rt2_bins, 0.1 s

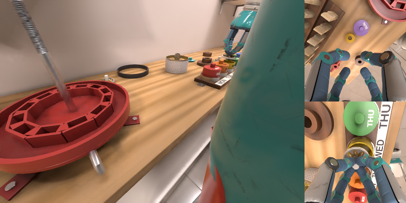R 158 -654 92, 14 -3 -99, -53 84 -10, 6, tips 0 -9 123, 11 0 123, 0 10 123, -9 0 123. L 382 83 190, 0 0 -100, -33 -94 0, 30, tips 0 21 123, 21 0 123, 0 -22 123, -22 0 123. Base. Head -54 34. Camera 129 -71 172, 49 -66 -56, -80 -59 0

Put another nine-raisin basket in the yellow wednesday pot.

0 127 128 127 128 128 128 255 128 128 128 128 128 128 128 128 128 128 128 128 128 128 128 128 128 128 196 128 128 128 128 128 128 128 128 128 128 128 128 128 128 128 128 128
